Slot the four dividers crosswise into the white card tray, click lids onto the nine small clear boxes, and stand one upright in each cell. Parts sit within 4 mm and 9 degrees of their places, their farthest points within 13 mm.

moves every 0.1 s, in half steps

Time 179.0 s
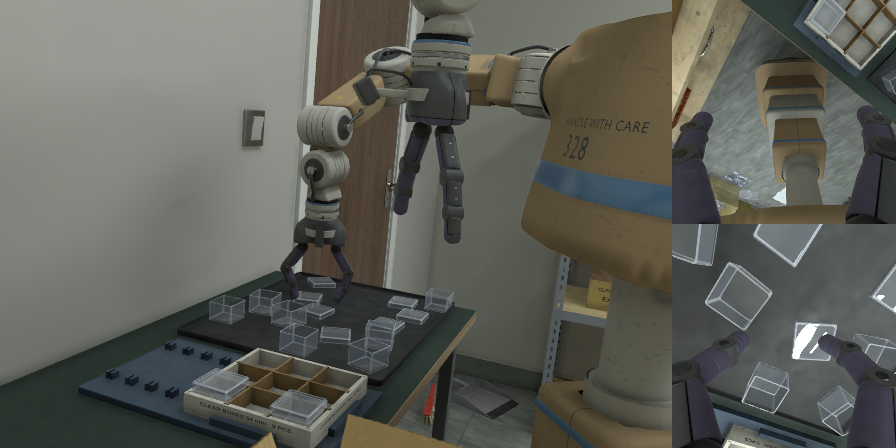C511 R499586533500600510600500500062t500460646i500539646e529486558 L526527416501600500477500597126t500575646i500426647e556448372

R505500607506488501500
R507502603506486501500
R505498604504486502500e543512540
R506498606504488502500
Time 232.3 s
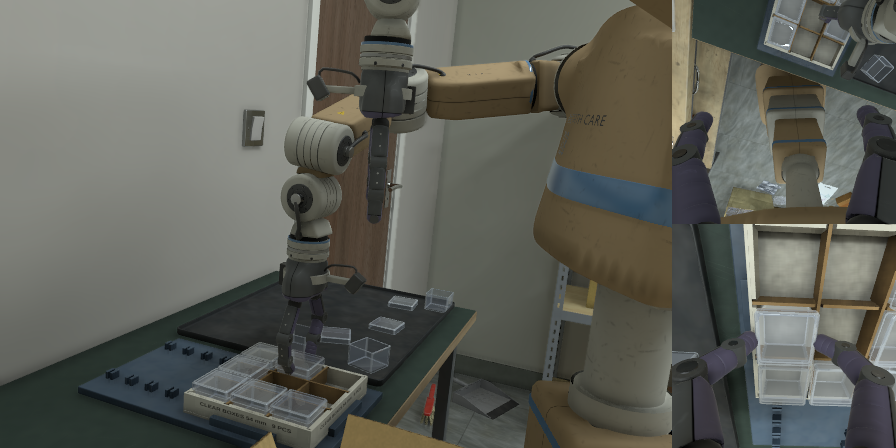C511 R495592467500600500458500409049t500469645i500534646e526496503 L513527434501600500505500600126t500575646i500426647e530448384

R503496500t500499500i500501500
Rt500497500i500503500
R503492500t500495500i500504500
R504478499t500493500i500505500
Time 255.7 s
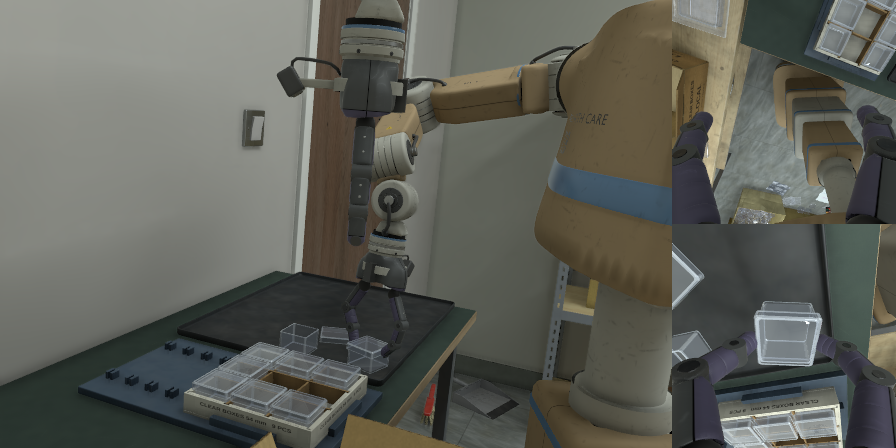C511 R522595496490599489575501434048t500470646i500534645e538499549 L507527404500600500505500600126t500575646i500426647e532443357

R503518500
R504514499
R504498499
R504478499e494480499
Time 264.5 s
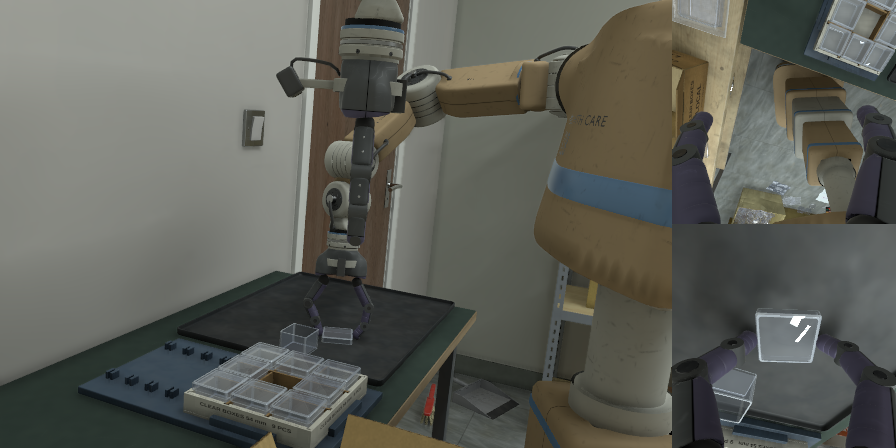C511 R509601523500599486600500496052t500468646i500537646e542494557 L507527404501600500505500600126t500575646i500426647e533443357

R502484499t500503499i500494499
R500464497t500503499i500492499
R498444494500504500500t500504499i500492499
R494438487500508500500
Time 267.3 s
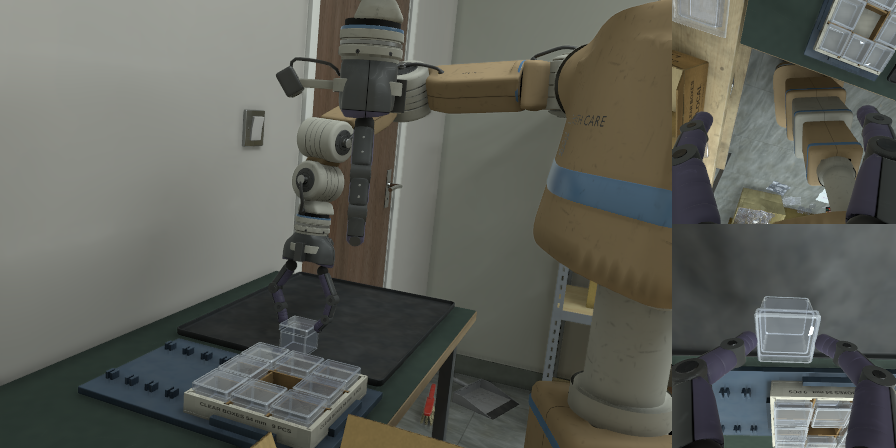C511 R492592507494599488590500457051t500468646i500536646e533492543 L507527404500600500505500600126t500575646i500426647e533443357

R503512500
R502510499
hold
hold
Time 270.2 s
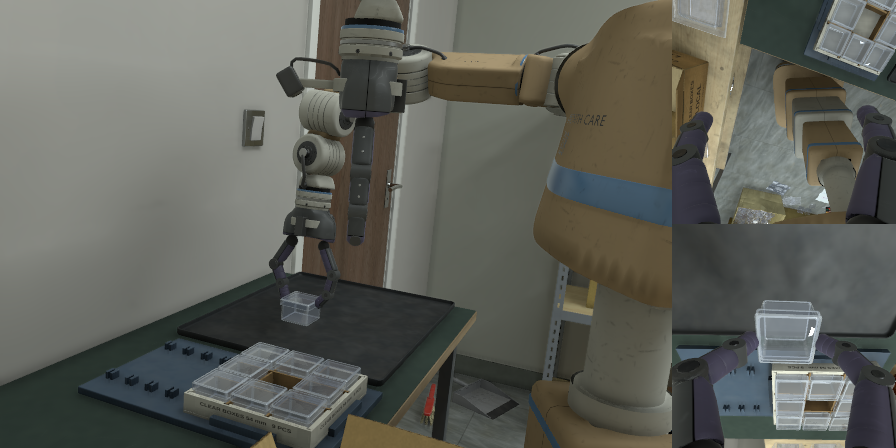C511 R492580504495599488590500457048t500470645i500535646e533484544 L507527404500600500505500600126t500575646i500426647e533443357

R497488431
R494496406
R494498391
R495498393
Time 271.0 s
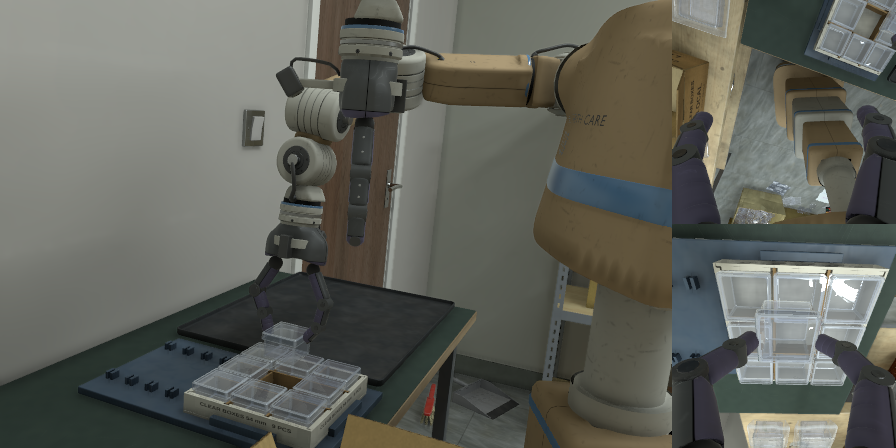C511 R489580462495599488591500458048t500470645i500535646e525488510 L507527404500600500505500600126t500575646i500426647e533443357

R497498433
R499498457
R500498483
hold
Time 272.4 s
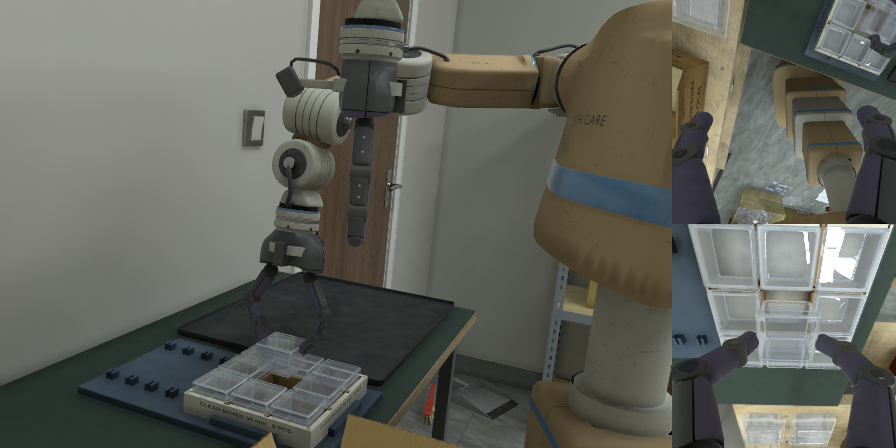C511 R488580454494599488591500458048t500470645i500535646e526489500 L507527404501600500505500600126t500575646i500426647e533443357

R502508503500498500500
R503520505
R504528502500498500500
R504532502
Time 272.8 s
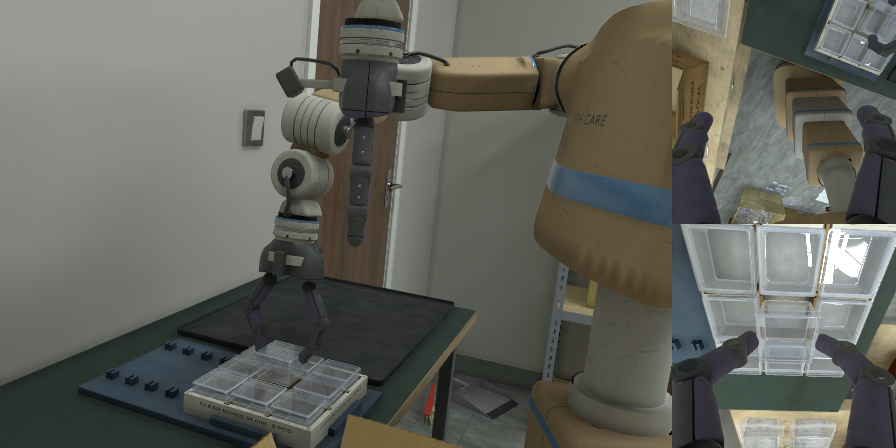C511 R488584454495599488591500459048t500470645i500535646e526492499 L507527404500600500505500600126t500575646i500426647e533443357

R504526502501500502500
R504518502t500517495i500474493
Rt500506499i500491499
R501496502500500500500t500499500i500501500
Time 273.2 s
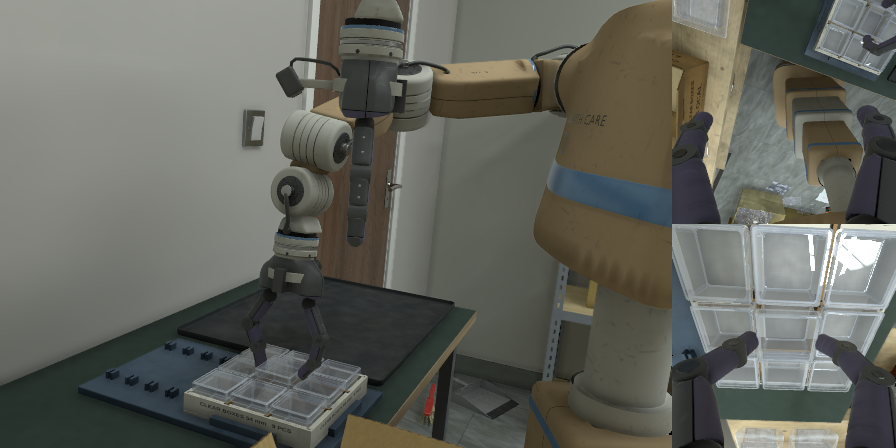C511 R488589454494599489591500459049t500469645i500535646e526495498 L507527404500600500505500600126t500575646i500426647e533443357

Rt500497500i500503500
R504492502t500495500i500505500
R505478504t500492500i500505500
R508458504i500503500
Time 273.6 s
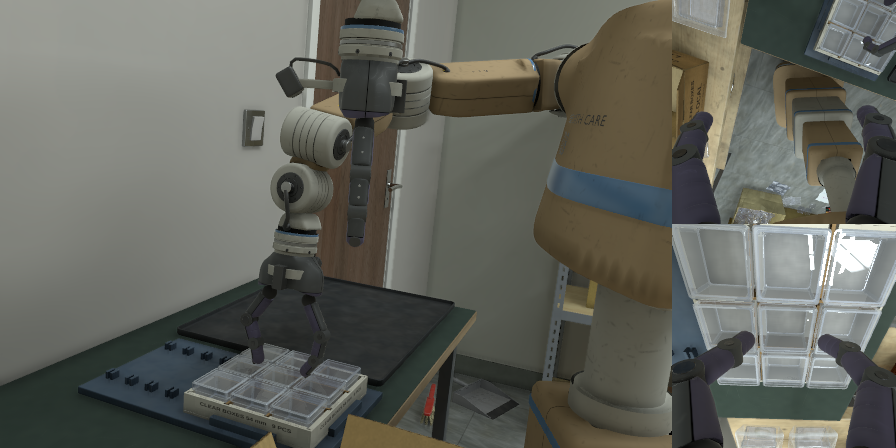C511 R488587454495599489591500459059t500464646i500540646e526494498 L507527404501600500505500600126t500575646i500426647e533443357

R519434509i500499500e492452527
R530414515t500499500
R541408520499502498500
R549408524
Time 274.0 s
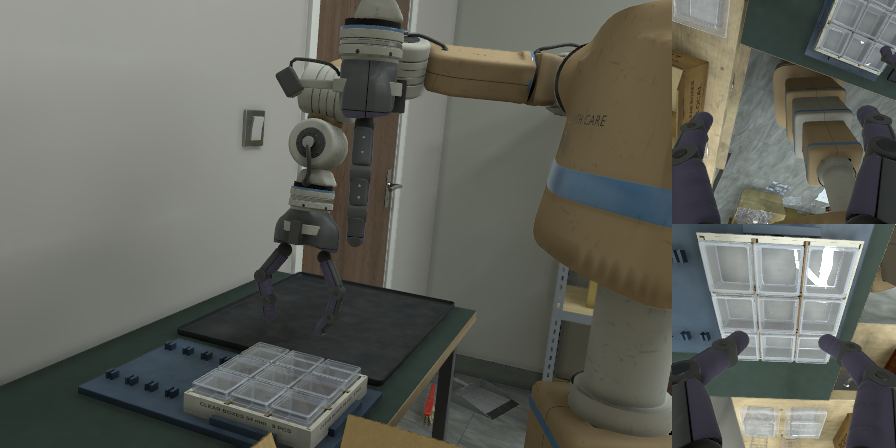C511 R493570457494599488591501459063t500460646i500539646e525482508 L507527404501600500505500600126t500575646i500426647e533443357

R550412526e508434549
R548418522e512432538
R537438518e511452522
R523464511
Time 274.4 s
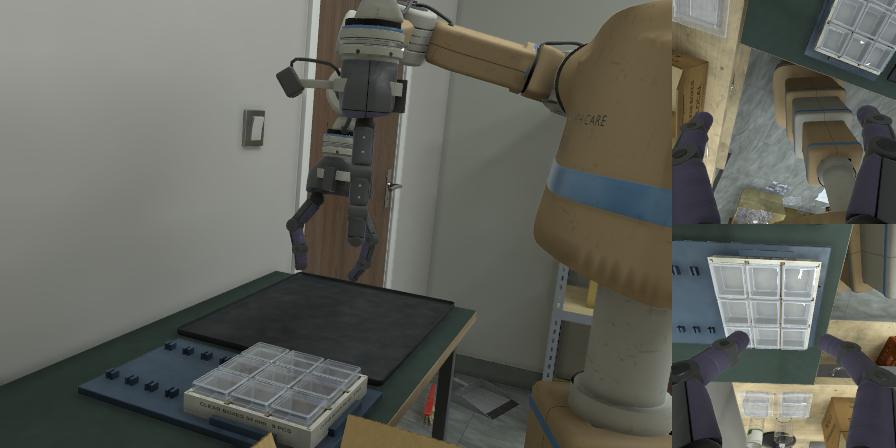C511 R503554462494599488591501458062t500460646i500539646e527469517 L507527404501600500505500600126t500575646i500426647e533443357

R512482504
R506492501500502500500
hold
hold
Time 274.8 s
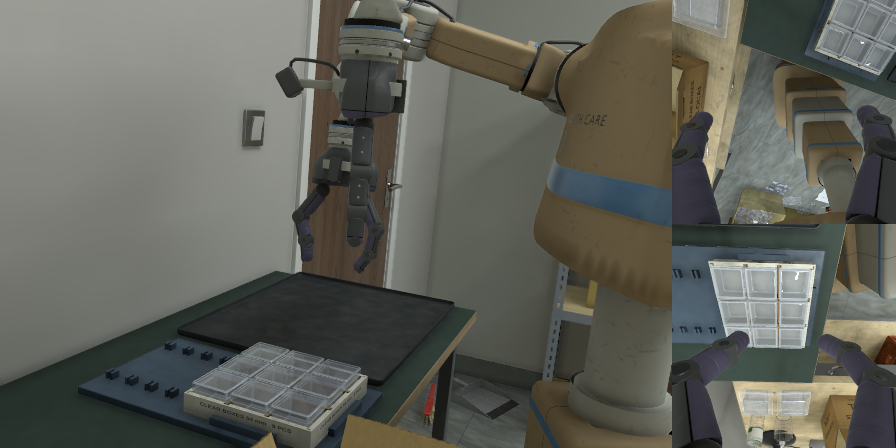C511 R504552462494599488590500457062t500460646i500539646e527468518 L507527404501600500505500600126t500575646i500426647e532443357

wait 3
R502500499
hold
hold
R503496500
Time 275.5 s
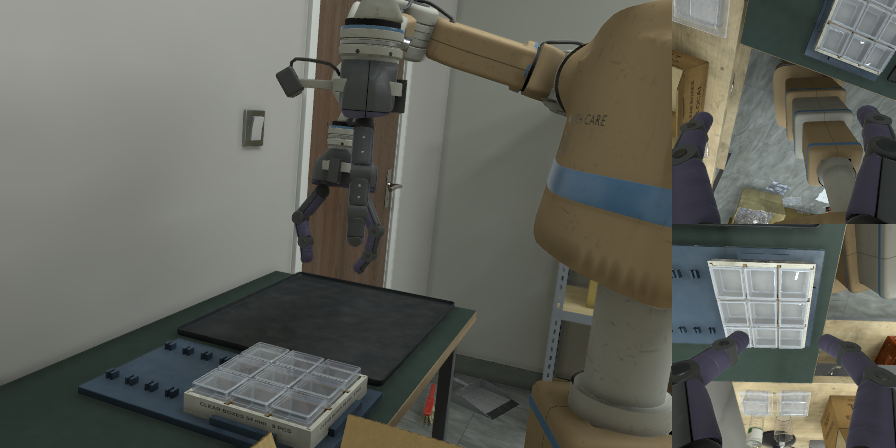C511 R504552462494599488591500457062t500460646i500539646e527468518 L507527404500600500505500600126t500575646i500426647e533443357

hold
hold
hold
hold
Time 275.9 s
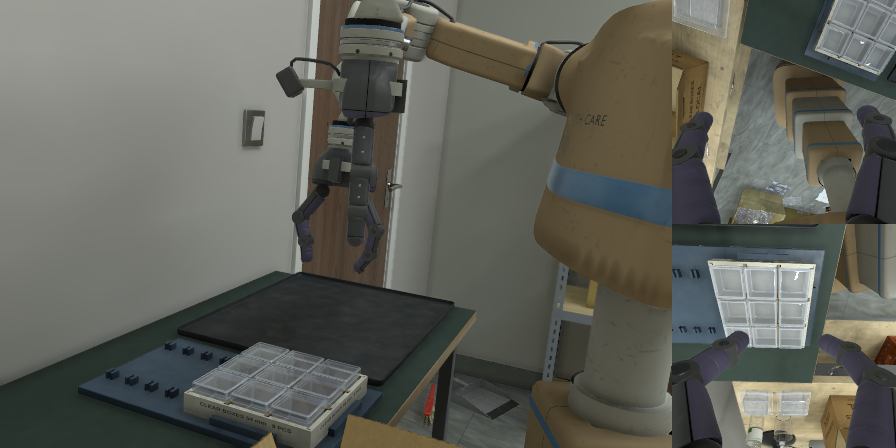C511 R504552462494599488591500458062t500460646i500539646e527468517 L507527404500600500505500600126t500575646i500426647e533443357

hold
hold
hold
hold
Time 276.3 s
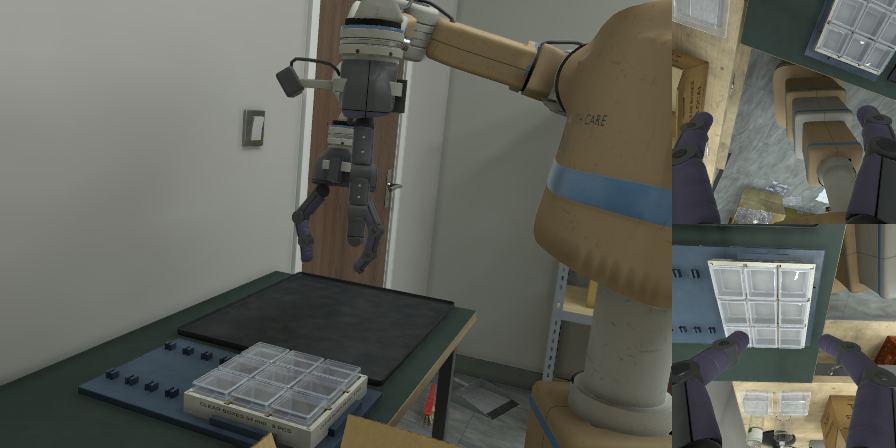C511 R504552462494599488591500457062t500460646i500539646e527468517 L507527404501600500505500600126t500575646i500426647e533443357

done
